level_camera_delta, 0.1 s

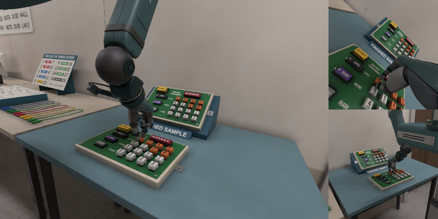R -61 221 450, -3 100 2, 50 0 86, 4, tips 15 34 125, 15 61 126, 7 44 72. Base. Camera 272, 2 29 96, 100 -5 0

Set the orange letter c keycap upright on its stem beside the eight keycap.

R499500500500500500506t500495500i500505500m500500500 B500500500
